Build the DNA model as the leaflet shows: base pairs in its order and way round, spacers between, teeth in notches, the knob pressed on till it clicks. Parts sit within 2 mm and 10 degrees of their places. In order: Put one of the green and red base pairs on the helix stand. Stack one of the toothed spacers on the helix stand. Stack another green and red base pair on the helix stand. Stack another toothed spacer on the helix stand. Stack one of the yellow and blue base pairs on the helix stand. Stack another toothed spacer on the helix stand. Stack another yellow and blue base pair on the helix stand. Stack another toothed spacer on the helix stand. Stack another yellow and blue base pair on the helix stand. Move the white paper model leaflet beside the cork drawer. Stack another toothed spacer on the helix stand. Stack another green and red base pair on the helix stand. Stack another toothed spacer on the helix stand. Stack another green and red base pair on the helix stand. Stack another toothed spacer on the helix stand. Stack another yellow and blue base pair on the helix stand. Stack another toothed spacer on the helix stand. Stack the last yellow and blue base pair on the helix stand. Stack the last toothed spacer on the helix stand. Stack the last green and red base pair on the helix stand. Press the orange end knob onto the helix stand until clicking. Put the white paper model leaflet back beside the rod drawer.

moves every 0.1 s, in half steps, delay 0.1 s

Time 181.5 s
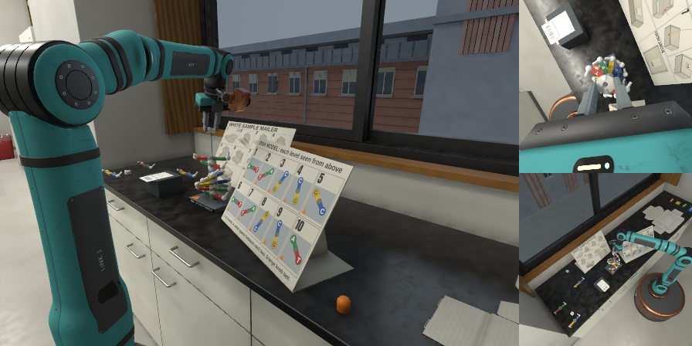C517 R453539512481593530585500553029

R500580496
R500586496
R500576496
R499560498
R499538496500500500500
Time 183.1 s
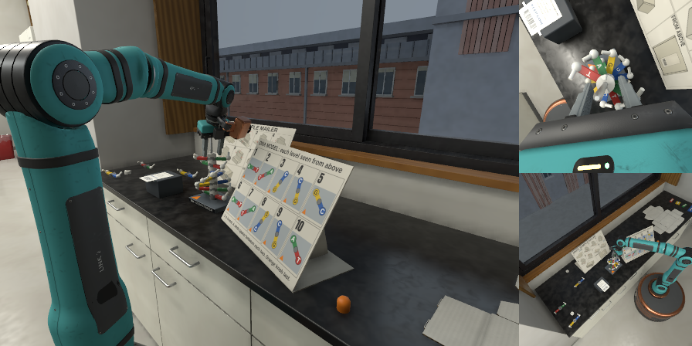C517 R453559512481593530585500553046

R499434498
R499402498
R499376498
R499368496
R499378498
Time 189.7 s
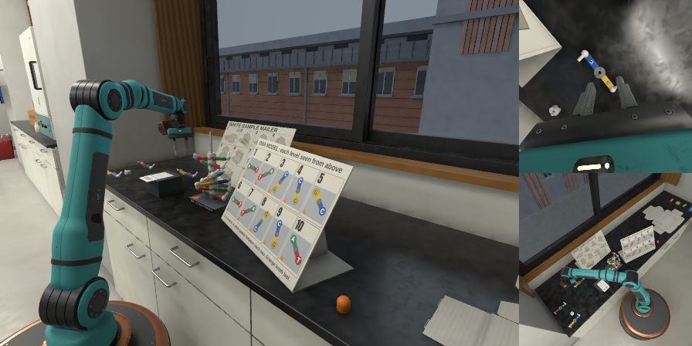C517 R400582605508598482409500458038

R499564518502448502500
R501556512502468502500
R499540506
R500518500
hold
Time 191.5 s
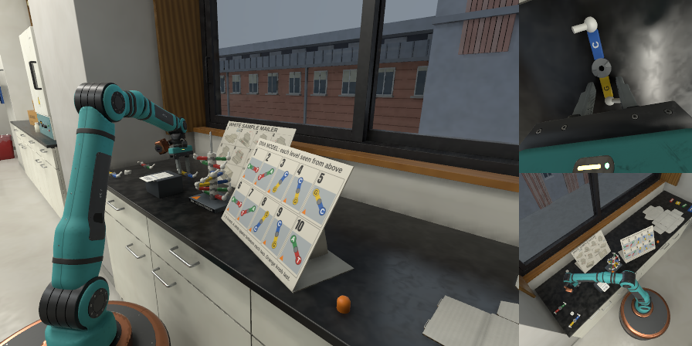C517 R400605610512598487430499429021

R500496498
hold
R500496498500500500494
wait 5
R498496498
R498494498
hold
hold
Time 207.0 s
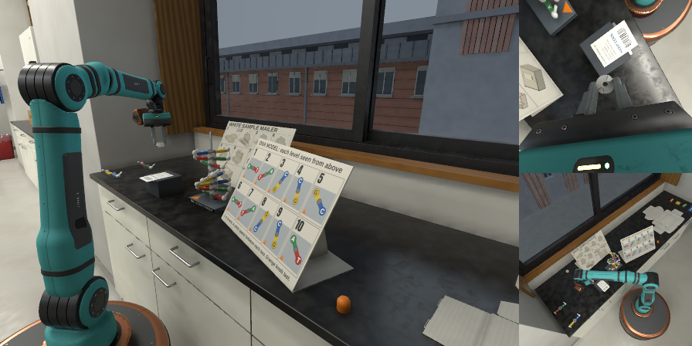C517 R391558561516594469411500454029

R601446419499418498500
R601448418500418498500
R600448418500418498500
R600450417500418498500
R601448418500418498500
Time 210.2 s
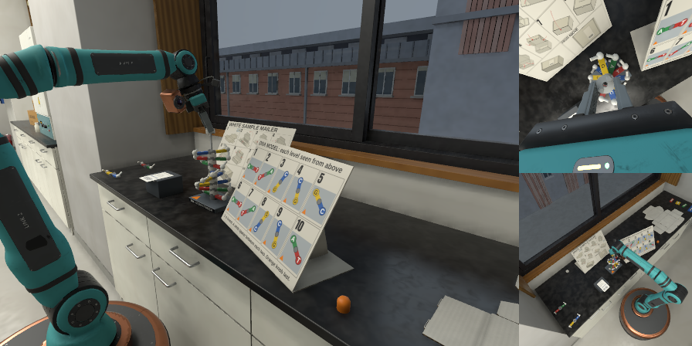C517 R453538512533593513537500407029

R497572499
R497564499
R497544499
R499528498
R499512498
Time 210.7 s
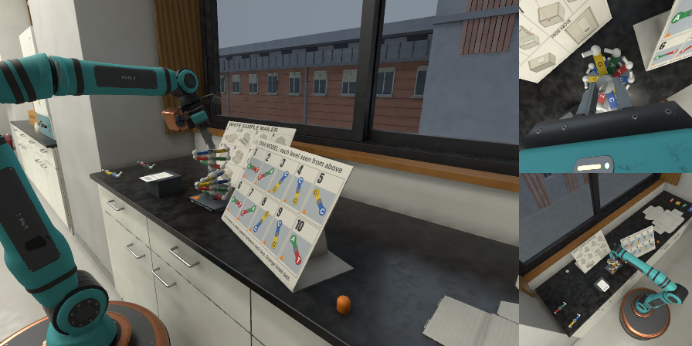C517 R453552512534593513537500407029

hold
hold
hold
R499498498501500502517
hold
hold
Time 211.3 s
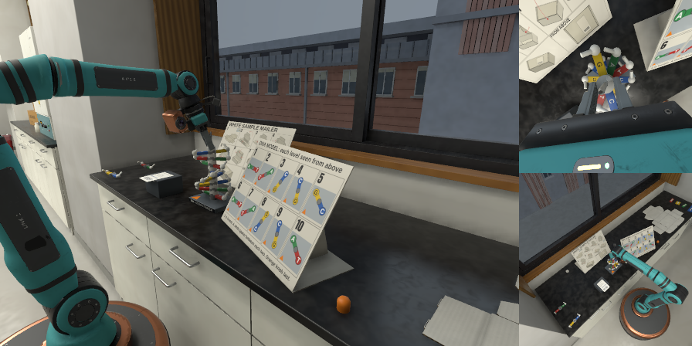C517 R453553512533593513537500407039

R497494499
R497482499
R496468498
R483448491500504500500
R462434483500510500500
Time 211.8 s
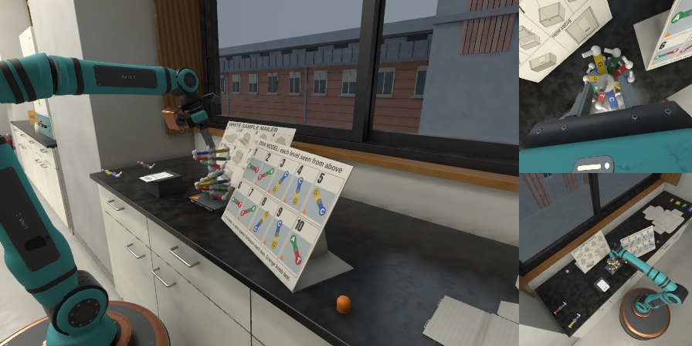C517 R453550512533594513537500407046

R426432470500526500500
R396442459498542501500
R384464465499560503500
R385482481500570503500
R392502506501576504500
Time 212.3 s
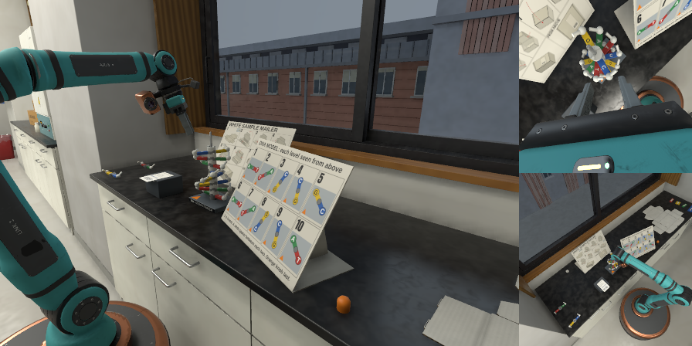C517 R432538505535594502504500400046

R396514525500580506500
R399522541501582506500
R403528548501584507500
R406532556502584505500
R408534558502584507500
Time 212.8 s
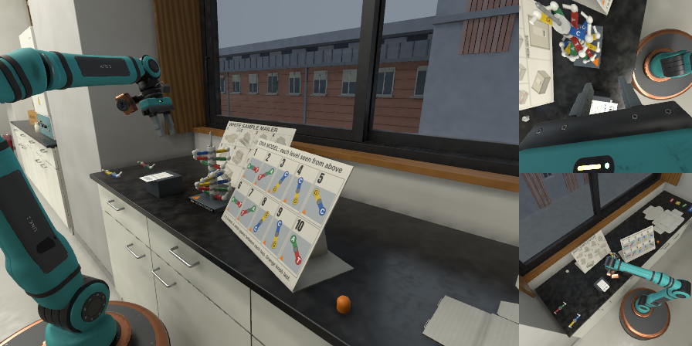C517 R413542512529595484451501413046

R410536561503584504500
R412536563504584506500
R415536566504582504500
R417538566503582503500
R418538568503584503500
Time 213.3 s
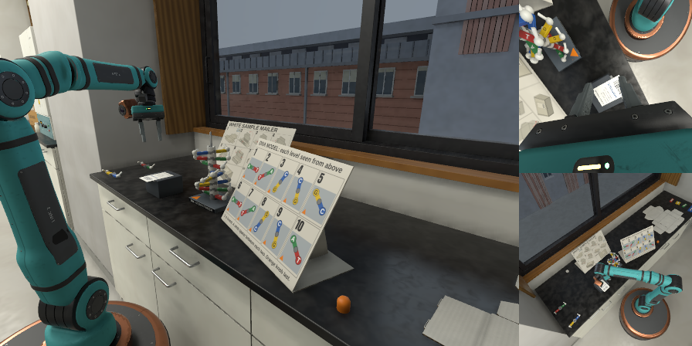C517 R394549526513596473409501459046

R420538568504584503492
R421538569507584503500
R421540570506584500500
R423540570506584500500
R421540571504584501500
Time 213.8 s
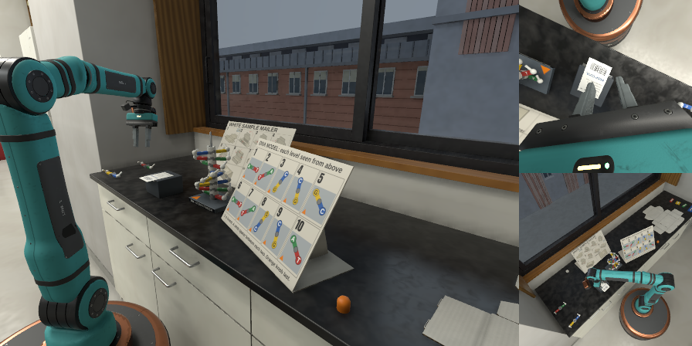C517 R375559543494596474404501527038

R423540571506584501500
R423540571506584501500
R424540571504584499500
R424540572504584499500
R423542573504584498500
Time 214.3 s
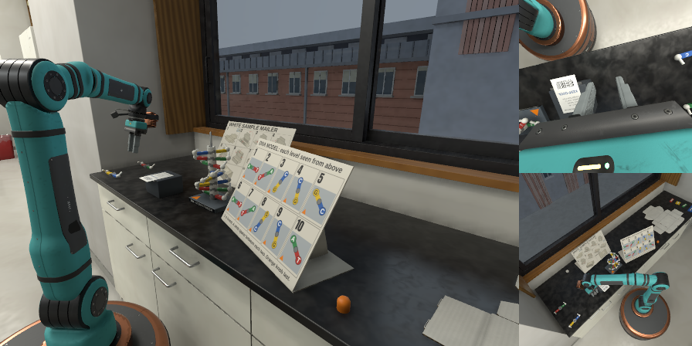C517 R360567557482597484434500575038

R424540572504584498500
R425542571502584498500
R425540572501584498500
R425542570501584497500
R423542572503584496500
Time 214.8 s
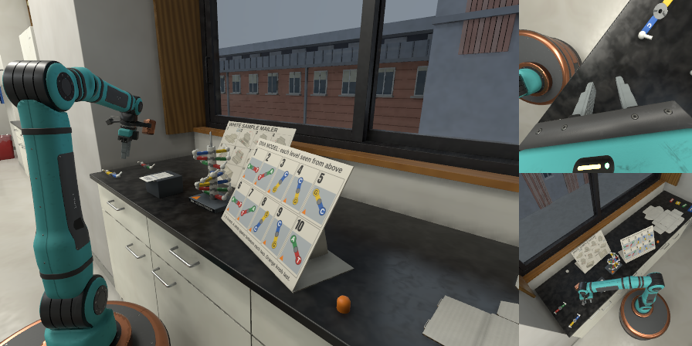C517 R342577574479598499498501600038

R422542570502584496500
R421544574500582497500
R415548579500576497500
R411554584498568499500
R417552577501548498500
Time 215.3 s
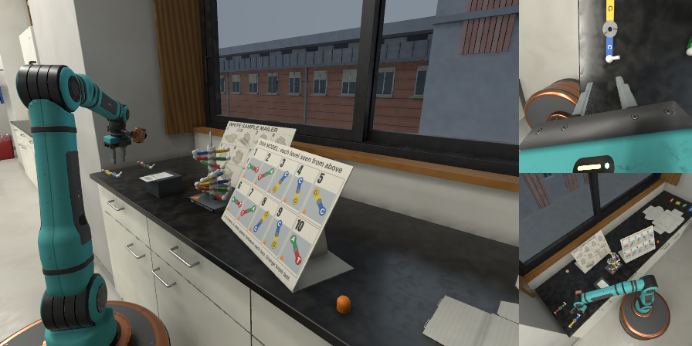C517 R324587592485598510555500584038

R431548562500530500500
R455534541
R474526523
R489514509
R496504501502500501500
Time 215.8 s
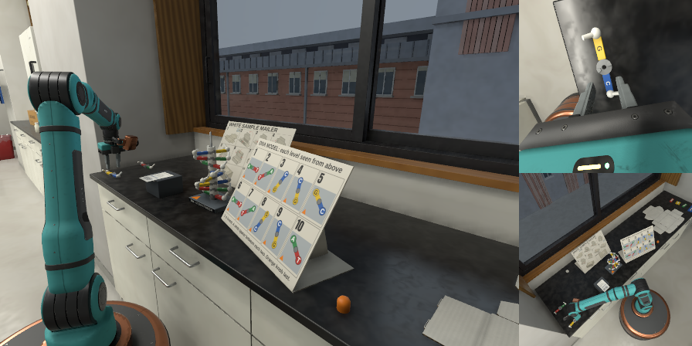C517 R314596601487599511565500576038

hold
hold
hold
R505512495
R508526494
R510540493500498500500
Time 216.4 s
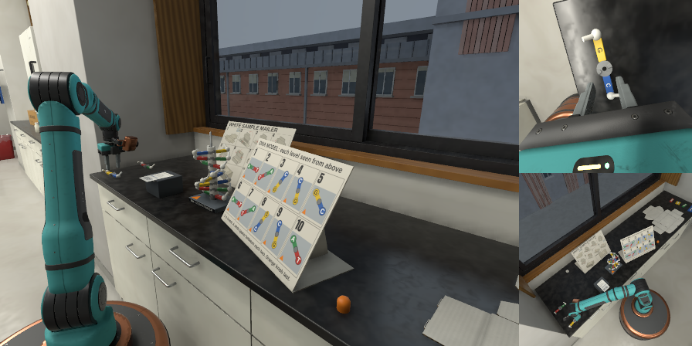C517 R314597601487598512565500576038

R508542494
R504534495
R501522496500500500471
hold
R501500498
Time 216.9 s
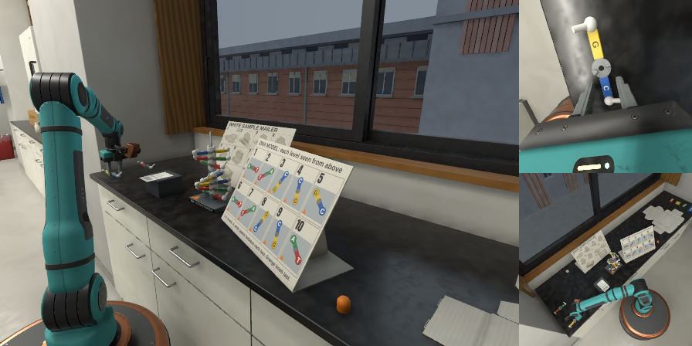C517 R315605601487598511565500576025

hold
hold
R499496498500500500494
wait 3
R501496496
hold
hold
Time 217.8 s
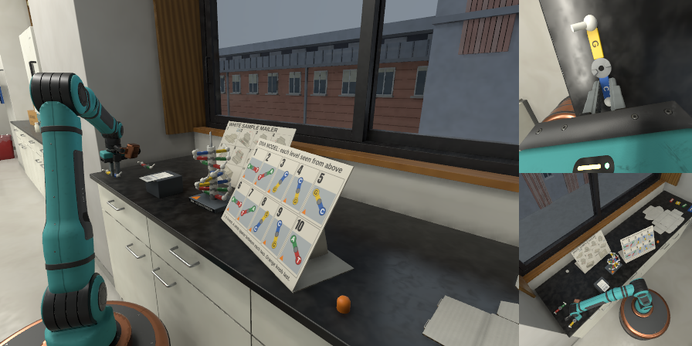C517 R316605600487598511565500576015

hold
R501482496
R508464494
R532438478
R560422462
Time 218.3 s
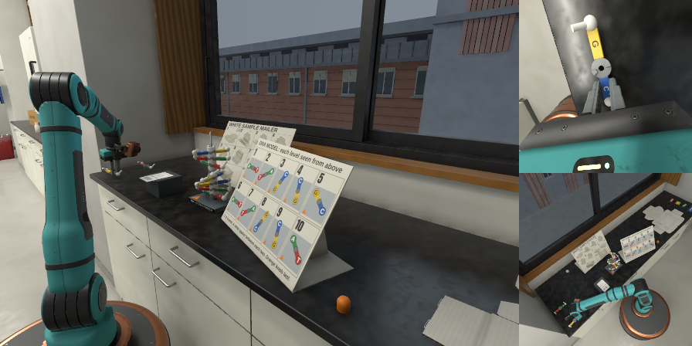C517 R317600600487598511565500576015

R590412444500498500500
R609412435500494500500
R621420429501484498500
R627424425501472498500
R628428423501456498500
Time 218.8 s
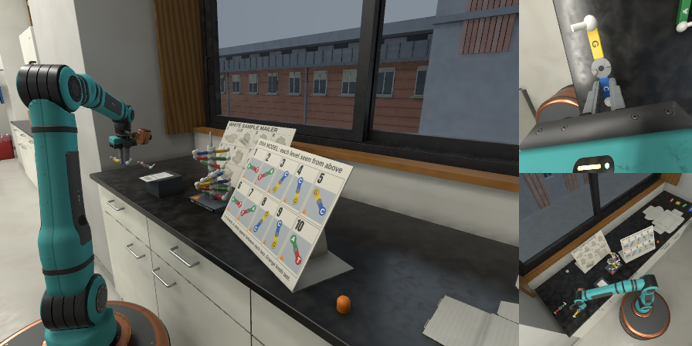C517 R337584588485598511560500580015

R631430422499446497500
R631432422498438499500
R630434421499436497500
R631436420500436500500
R631438420501436498500
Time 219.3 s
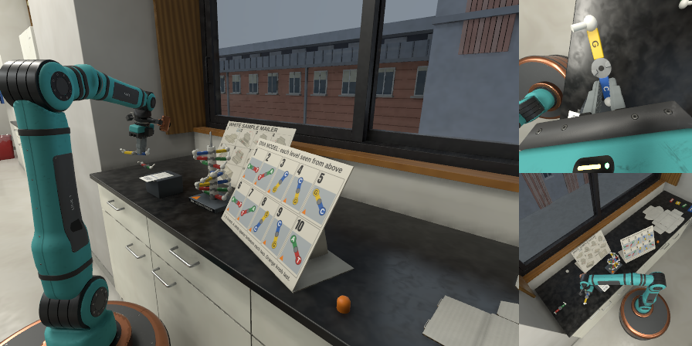C517 R366570571482598504522500597015

R632438421499438499500
R632438421500436497500
R633438422499436498500
R634440420499436498500
R634438422499436498500
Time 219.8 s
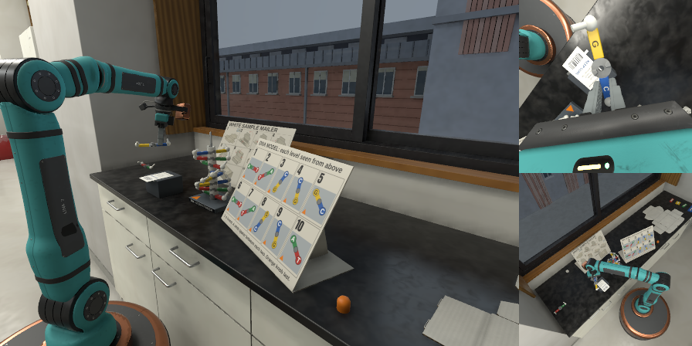C517 R395556554482598496475499597015

R632438421499436498500
R633438421500436498500
R634440419498436498500
R635442421498436498500
R636444420498438498500
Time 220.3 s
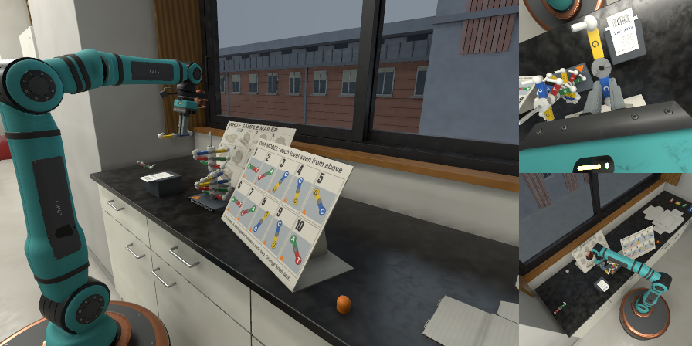C517 R424543537486598489433499574015

R631446422498446498500
R624452426499456498500
R607462435498470499500
R587474448498482499500
R557488465
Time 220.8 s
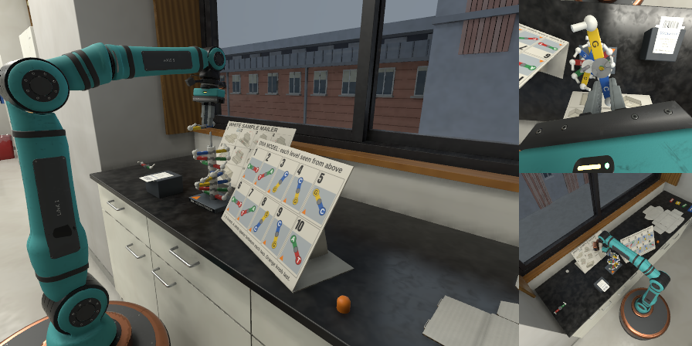C517 R450533522491599485412499547015

R534500480
hold
R506502497
hold
hold
R498498499
